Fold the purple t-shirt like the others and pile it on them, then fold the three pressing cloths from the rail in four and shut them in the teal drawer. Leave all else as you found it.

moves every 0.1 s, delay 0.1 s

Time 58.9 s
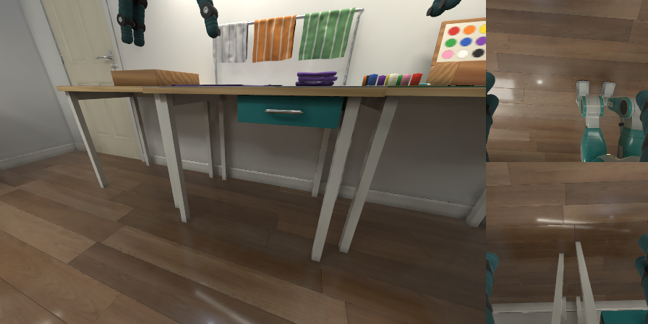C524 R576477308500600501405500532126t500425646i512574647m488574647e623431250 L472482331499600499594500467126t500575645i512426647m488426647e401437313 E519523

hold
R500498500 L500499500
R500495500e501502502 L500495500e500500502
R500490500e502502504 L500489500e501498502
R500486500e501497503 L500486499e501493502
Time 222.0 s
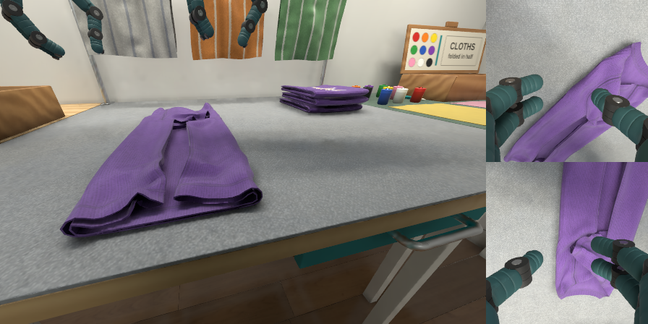C528 R493488335487599496410486458044t500469645i512530647m488531646e565467323 L427493340517598505556486582045t500532645i512470647m488470647e388457272 E485528

R498501507501491501500e504491500 L501501501499495500500
R498501509501489501500e504487500 L502500502499493500500
R497501510502489501500e503486500 L502500502499493500500
R497503510502489501500e501487500 L502502503499493500500
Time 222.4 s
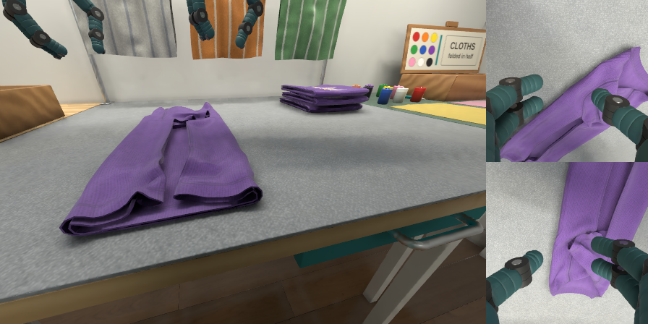C528 R492488339486599496417486445044t500469645i512530647m488531646e566462324 L428492341517598504548488587045t500532645i512470647m488470647e389456273 E485528

R496504510502488501500e500488500 L503503504499493499500
R496504512502487501500e501489499 L504503505499492499500
R496506513502486501500e500491499 L504504505498491500500
R495506514502485502500e497495500 L505504506498491500500
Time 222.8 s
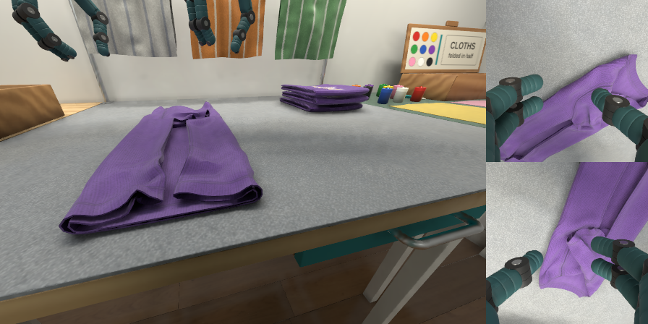C528 R491490344486599496430487430044t500469645i512530647m488531646e566457323 L429494343517598505538489592045t500532645i512470647m488470647e391457275 E485528

R494509515502484501500 L507506508498490499500
R493509516503483501500 L508506510498490499500
R493510517503482502500 L508507510498489500500
R493512518503482502500 L509508511499489500500
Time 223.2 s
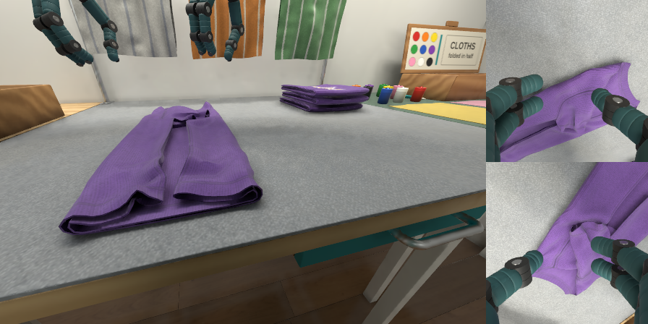C528 R488494351485599496450489414044t500469645i512530647m488531646e562458324 L433497347517599504523492597045t500532645i512470647m488470647e395457278 E485528

R493512518503482501500 L509508512499489500500
R492513517503482501500 L510509513498489499500
R491513518503483501500 L511510513498490499500
R492513517503483502500 L510510513499490500500
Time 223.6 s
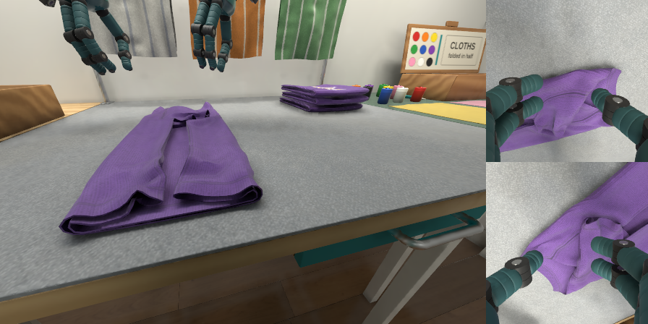C528 R485499358484599495475492404044t500469645i512530647m488531646e556461324 L437500352517598504507495600045t500532645i512470647m488470647e401459282 E485528

R492513517503483502500 L510510513499490500500
R492512516503485501500 L510509512499490500500
R492512515503485501500 L510510512498491500500
R492512514503486501500 L509511512499491499500
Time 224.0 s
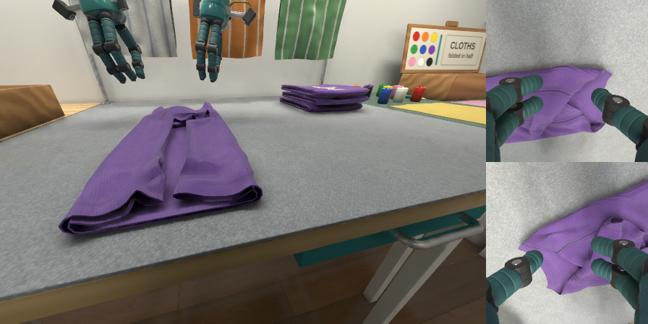C528 R481505365483599495499495400044t500469645i512530647m488531646e549462324 L441505358516599504492497600045t500532645i512470647m488470647e408460286 E485528

R492513513502487501500 L509512512499492499500
R491512512502489501500 L509513513499492500500
R491513512502489500500 L511513513499493500500
R491513511502489500500 L511513513499493500500
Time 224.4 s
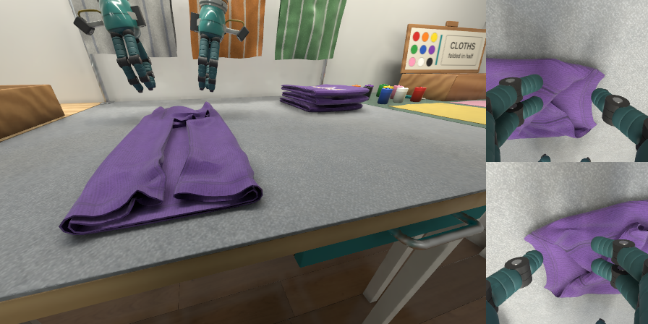C528 R478510371484598495517498402044t500469645i512530647m488531646e540463322 L445510363517599504480499598045t500532645i512470647m488470647e416462289 E485528

R491512510502491501500 L509513512499494500500
R495508506502495501500 L506508507500496500500
R499503502501498500500
L500500500
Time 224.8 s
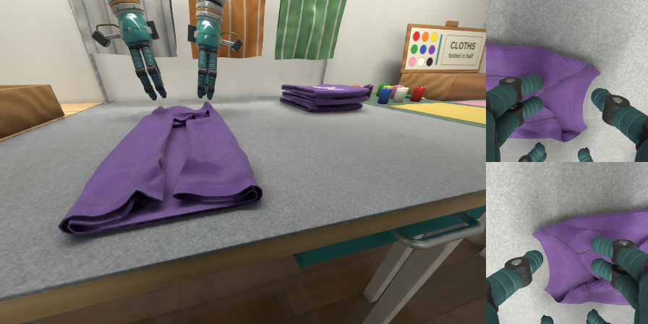C528 R475514374483598495526500403044t500469645i512530647m488531646e535464321 L448514366516599504474500597045t500532645i512470647m488470647e422462291 E485528

hold
hold
R500503500 L500503500499500500500
R500506500499500499500 L500507500
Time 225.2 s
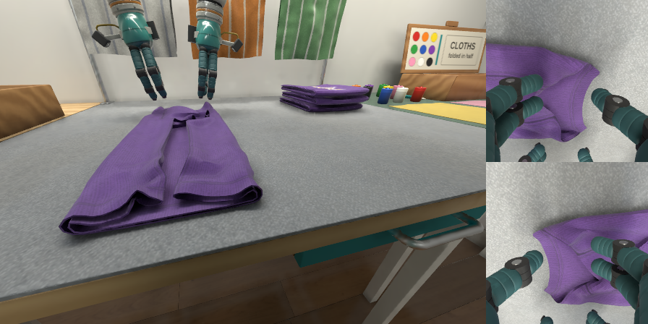C528 R475514374483598495526500403044t500469645i512530647m488531646e535464321 L448514366516599504474500597045t500532645i512470647m488470647e422463291 E485528

R499509499 L500510499498500500500
R499510498498500499500 L500512498498500500500
R500511499498500499500 L501512498498500500500
R500510499498500499500 L500511498498500500500
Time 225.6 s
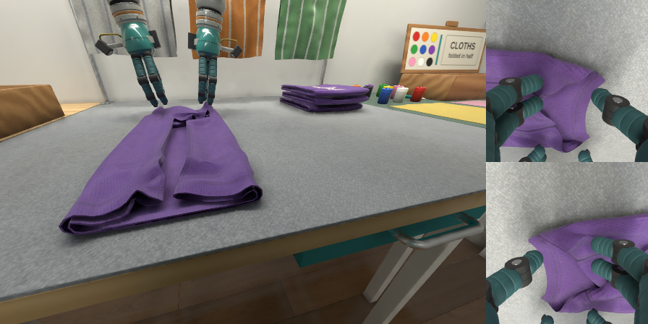C528 R475518373485599493526497404044t500469645i512530647m488531646e532466320 L448519365516599501474503597045t500532645i512470647m488470647e424465292 E485528

R500509499 L500510499498500500500
R500507499499500499500 L500509499
R500504500 L501505499499500500500
hold
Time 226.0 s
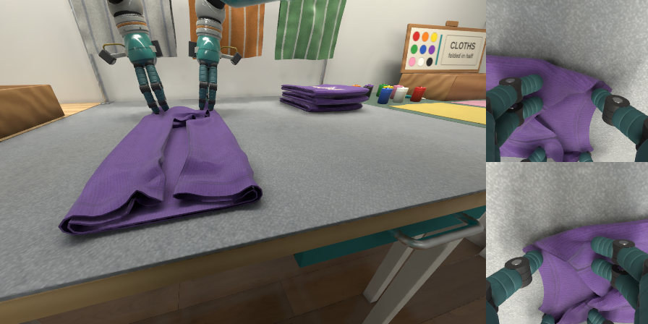C528 R475521373486599491526495404044t500469645i512530647m488531646e530467320 L448522365517599499474505596045t500532645i512470647m488470647e425466292 E485528

hold
hold
R500501500 L499501500
R500502500 L499502500
hold
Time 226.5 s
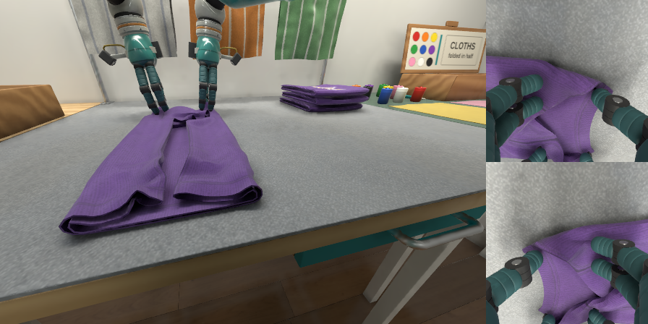C528 R475522373486599491526495404044t500469645i512530647m488531646e530467320 L448523365517599499474505596045t500532645i512470647m488470647e425467292 E485528

hold
hold
R500501500 L500501500
R500502500 L500502500
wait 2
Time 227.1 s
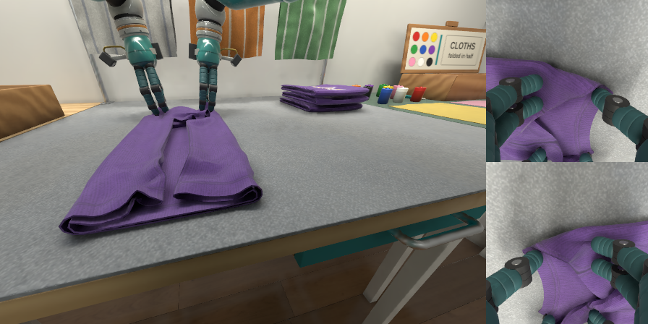C528 R475522373486599491526495404045t500469645i512530647m488531646e530467320 L448523365517599499474505596045t500532645i512470647m488470647e425467292 E485528

hold
R499501500 L500501500
R499502500 L500502500
Li500499499
hold
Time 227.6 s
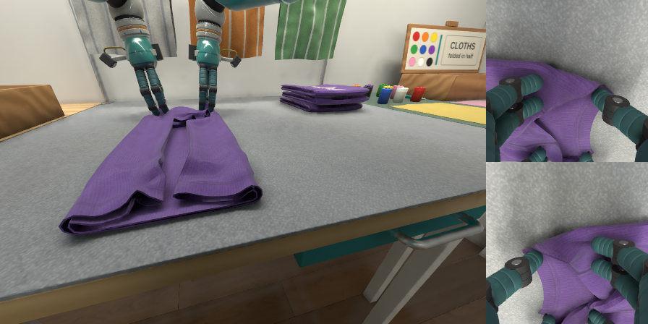C528 R475523373486599491526495404045t500469645i512530647m488531646e530467319 L448524365517599499474505596045t500532645i512470647m488470647e425467292 E485528

hold
R500501500 L500502501i500499500
R500502500
Ri500501500 L500502500
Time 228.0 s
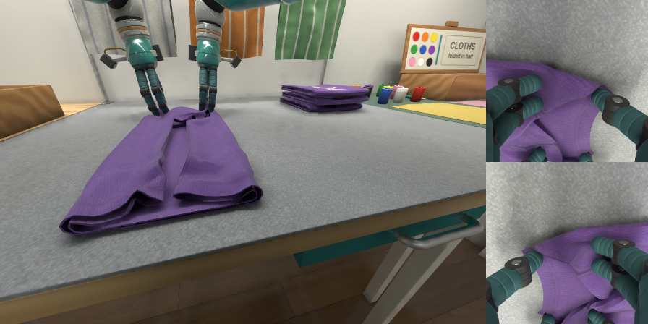C528 R475523373486599491526495404045t500469645i512530647m488531646e530468319 L448524365517599499474505596045t500532645i512469646m488470647e426467292 E485528

Li500500501
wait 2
R500502500
R500503500 Li500499501
Lt500499500
hold
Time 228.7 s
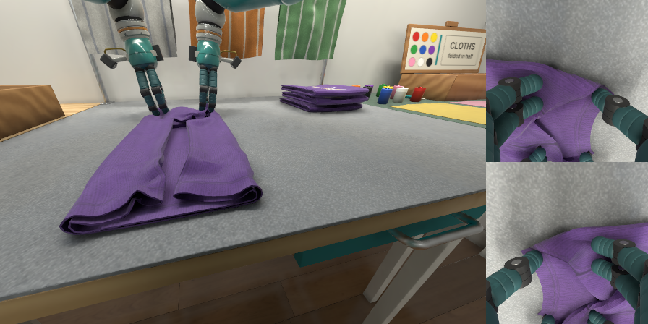C528 R475523373486599491526495404045t500468645i512530646m488531646e530468320 L448524365517599499474506596044t500531646i512470646m488470647e425467292 E485528

hold
R500503499t500505500i500496500m500496500 L500502500t500495500i500505500m500505500
R501503498 L501502499
R501503498i500496500m500495500 L501502498t500495500m500505500
R501503498t500505500i500496500m500496500 L500502498t500495500i500505500m500505500
R501503498t500505500i500496500m500496500 L500502499t500495500m500505500
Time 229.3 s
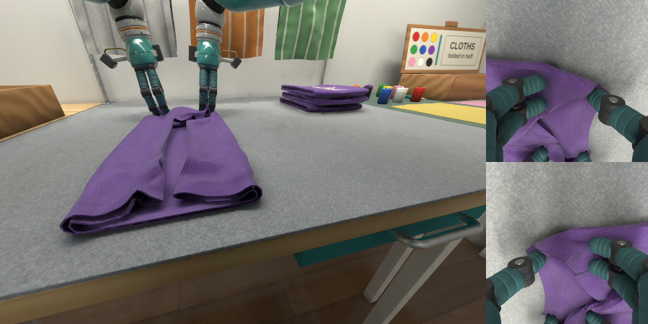C528 R475523372486599491526495404037t500472645i512527646m488527646e532469320 L449524364516599499474506596036t500527646i512473646m488474647e424467292 E485528

R501503498t500505500m500496500 L501502499t500495500i500504500m500505500
R501503498t500505500i500496501m500496500 L501503498t500495500i500504500m500505500
Rt500505500m500496500 L500503498t500495500i500504500m500505500
R501503498t500505500i500497501m500496500 L500502498t500495500i500504501m500505500
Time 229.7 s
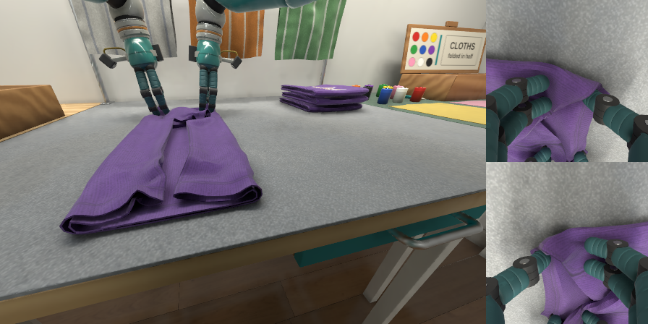C528 R476523371486599491526495404028t500477646i512523646m488522646e534469321 L449524363516599499474505597026t500521646i512477646m488479647e422468291 E485528

R501504498t500505500i500496500m500496500 Lt500495500i500504501m500505500
R501504498t500505500i500496500m500496500 L500503499t500495500i500504501m500505500
Rt500505500i500496501m500496501 L501503498t500495500i500505500m500505500
R500504499t500505500m500496501 L501503498t500495500i500505500m500506500
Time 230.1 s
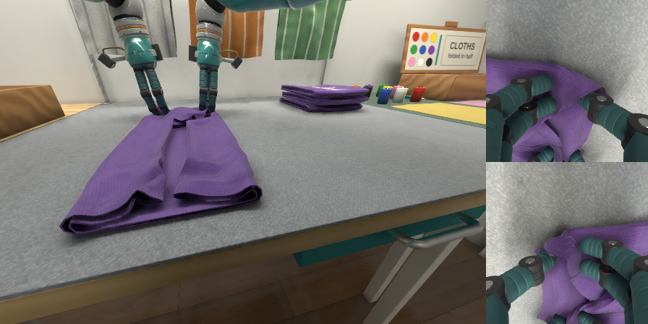C528 R476523370486599491526495404019t500482646i512519646m488518646e536470321 L449524362516599499474505597016t500516646i512481647m488484647e420468291 E485528

R501504498t500506500i500496501m500495500 L500503499t500494500i500505500m500506500
R501504498t500506499i500495500m500494499 L500503499t500494500i500505500m500506500
Rt500506499i500496500m500494499 L500503499t500494499i500505500m500506499
R500504500t500506500i500496501m500494500 L500503499t500493499i500505500m500507499
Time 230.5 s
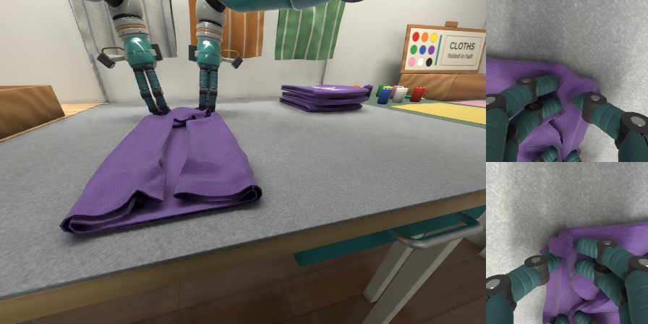C528 R476523369486599491526495404010t500487646i512515646m488513647e537470322 L449524361516599499474505597006t500511646i512485647m488489647e419468291 E485528

Ri500496500m500495500 Lt500493499i500505500m500507499
Rt500506499i500500501m500495500 L500504501t500496499i500505500m500507499
R500505500t500502499i500501500m500494500 Lt500499499i500501500m500505499
Rm500493500 Lt500487494i500509497m500511496
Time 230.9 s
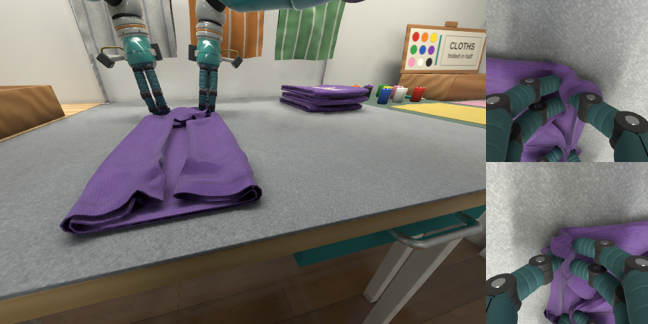C528 R476523369486599491526495404005t500489647i512514647m488509647e537470322 L449524361516599499474505596002t500509647i512486647m488492648e419468290 E485528

Rm500493499 Lt500476487i500517493m500518491
Rt500504498i500499500m500497498 Lt500469481i500523489m500524486
Rt500515493i500491497m500489494
Rt500525487i500483493m500482490 Lt500472482
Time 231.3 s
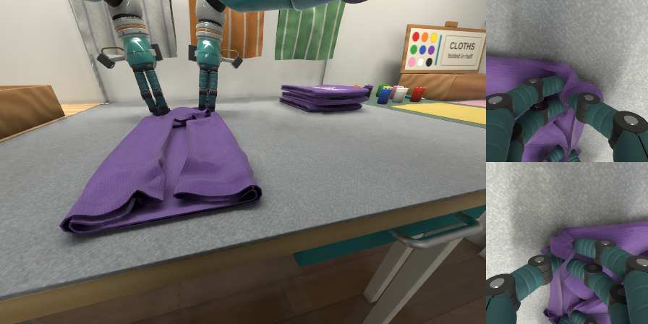C528 R476523369486599491526495404003t500490646i512514646m488506647e537470322 L449524361517599499474505597000t500506646i512490646m488493647e419469290 E485528

Rt500530482i500479490m500477487 Lm500523487
Rt500527483
Ri500484493
R501503500i500485493
R502499498501500500500e508497503 L500498498502500501500
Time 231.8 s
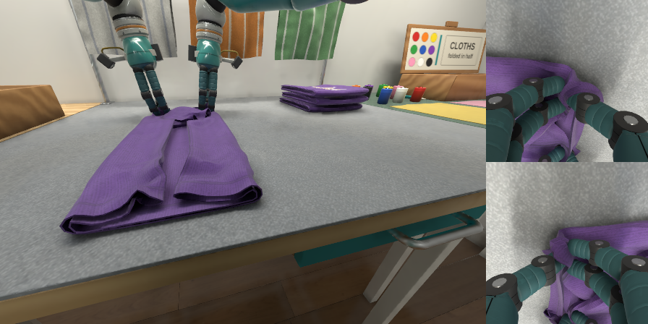C528 R476523369486599491526495404000t500492645i512508644m488506647e537470322 L450524361517599499474505597000t500506645i512490645m488493647e419469290 E485528

R502494495503500500500 L501493495504500501500
R503489492505500501500 L502489492505500501500
R503486490505500502500 L503486491505500501500
R503485489505500502500 L503485489505500502500
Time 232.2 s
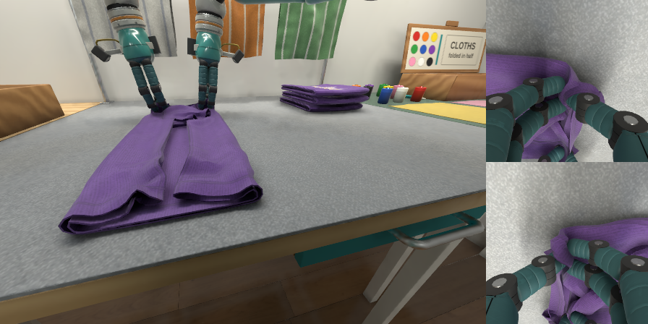C528 R477519366484599498526502404000t500493645i512508644m488506647e546469323 L450519358515599506474498597000t500506645i512490645m488493647e411467287 E485528

R503485489506500501500 L503485488506500502500
R504484487506500501500 L503485486506500501500
R504484484506500502500 L504485484506500501500
R505484481506500502500 L505484482506500502500
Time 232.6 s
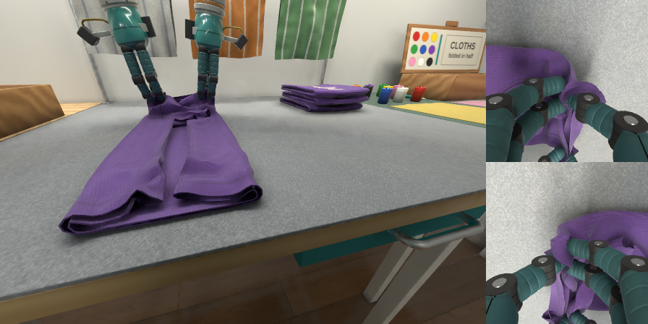C528 R478512360482598507526512404000t500493645i512508644m488506647e555467324 L452513352512598515474488596000t500506645i512490645m488493647e402465283 E485528

R506484479507500502500 L505483479507500502500
R507485478507500502500 L505484477507500502500
R507485478507500502500 L505484477507500502500
R506485478506500502500 L506484478507500502500
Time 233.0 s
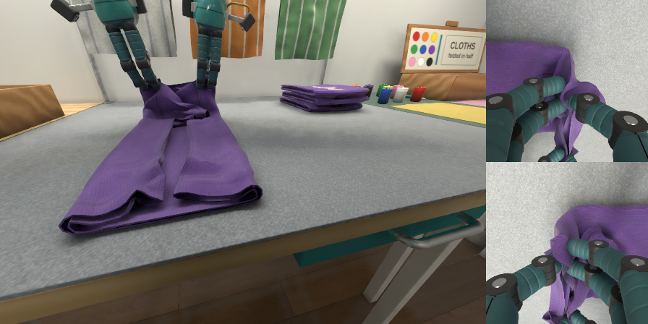C528 R481505351479596518525523406000t500493645i512508644m488506647e564465324 L454506343509596526475477594000t500506645i512490645m488493647e395462278 E485528

R506485479506500501500e515490498 L506485479506500502500
R506486479506500501500 L505487479505500501500
R506486480505500501500 L505487480505500501500
R505489482505500501500 L505489481505500501500
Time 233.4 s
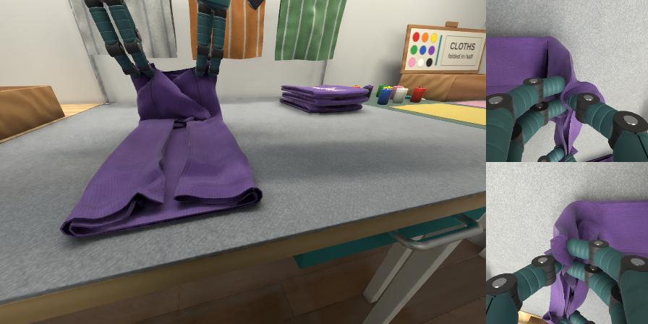C528 R483499342477594527525532409000t500493645i512507644m488506647e570462323 L456500334507594535475468591000t500506645i512490645m488493647e391459275 E485528

R505489483505500502500 L505488482505500501500
R504490484504500501500 L504490484504500502500i500519491
R504490485504500501500 L504491485504500502500
R504491486503500501500 L503492486503500501500
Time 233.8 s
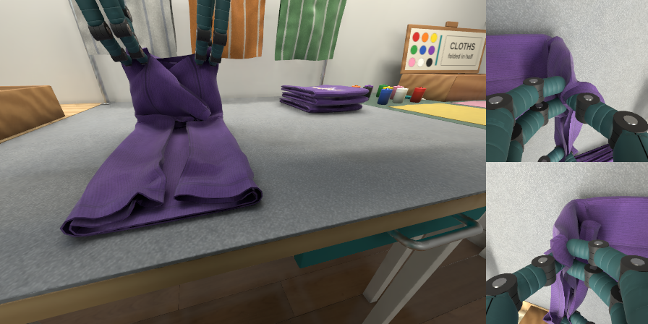C528 R485494335475591534524539411000t500493645i512507644m488506647e572459322 L458495327505591542476461589000t500505645i512490645m488493647e389457273 E485528

R504493487503500501500 L503493487503500501500
R502496492 L502495491
hold
R500500500
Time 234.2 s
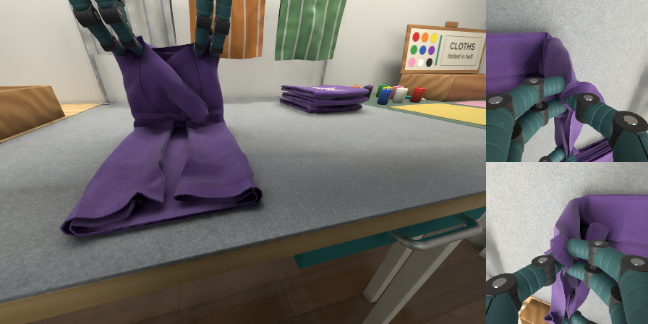C528 R486492331474590536523542412000t500493645i512507644m488506647e573458322 L459493323504590544477458588000t500505645i512490645m488493647e388455272 E485528

hold
hold
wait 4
L500500501
R500500501 L500500502 B499500500
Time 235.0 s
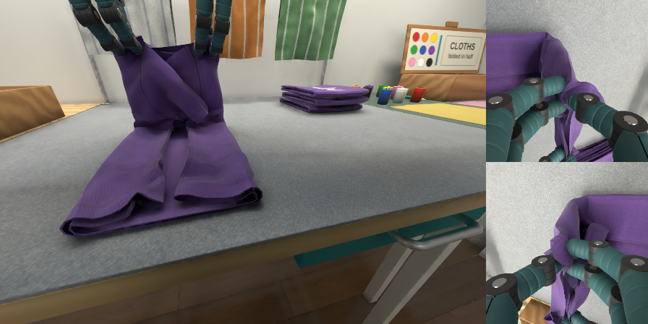C528 R486492331474590536523542412000t500493645i512507644m488506647e573458322 L459493324504590544477458588000t500505645i512490645m488493647e388455272 E485528

R499500503 L499500503 B497500500
R499500504 L499500503 B495500500
R499500505 L498500505 B494500500
R499500506 L498500507 B494500500
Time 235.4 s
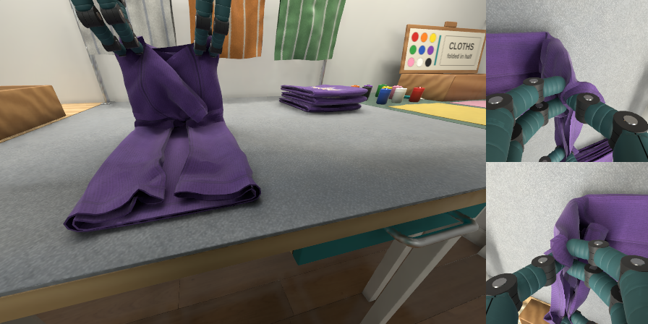C528 R485492333474590536523542412000t500493645i512507644m488506647e572458322 L459493325504590544477458588000t500505645i512490645m488493647e389455272 E485528

R498500508 L498500508 B493500500
R497500510 L497500509 B491500500
R497500510 L497499510 B489500500
R497499510 L497499511501500500500 B488500500
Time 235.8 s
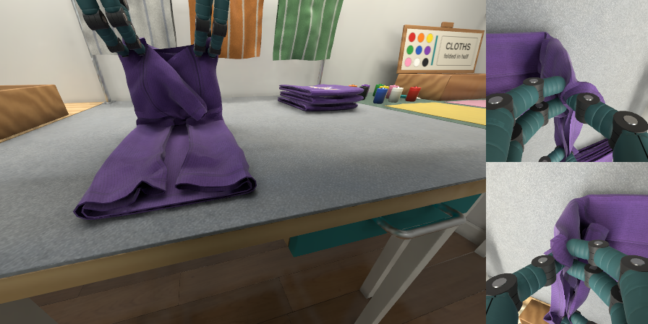C528 R484492337474590536523542412000t500493645i512507644m488506647e572459322 L457493329504590544477458588000t500505645i512490645m488493647e389456273 E485528

R497499511 L497500512 B488500500
R496500514 L496501513 B487500500
R496500515 L496500514 B486500500
R497500514 L496499514 B485500500
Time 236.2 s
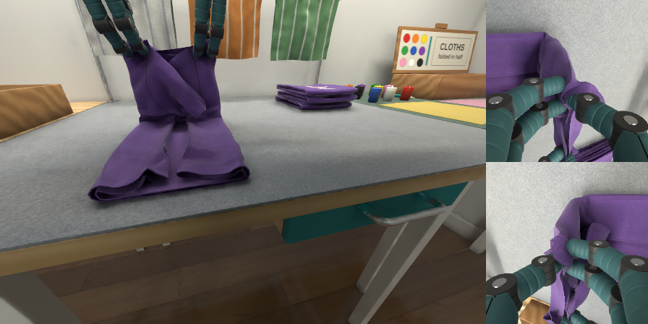C528 R483492343474590536524542412000t500493645i512507644m488506647e570459323 L456493335504590544477458588000t500505645i512490645m488493647e390456274 E485528

R497499515 L496499515 B485500500
R496500516 L496500516 B484500500
R495500516 L495500516 B484500500
R495500516 L495500516 B483500500
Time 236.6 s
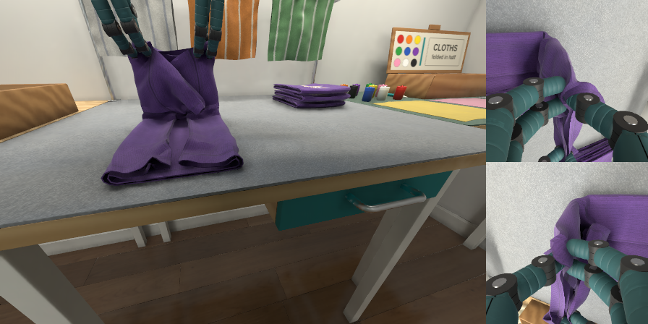C528 R481492350474590536523542412000t500493645i512507644m488506647e568459323 L454493342504590544477458588000t500505645i512490645m488493647e392457275 E485528

R496499517 L496499517 B483500500
R496500517 L496500517 B483500499
R495500517 L495500517 B484500499
R495500517 L495500517 B484500500
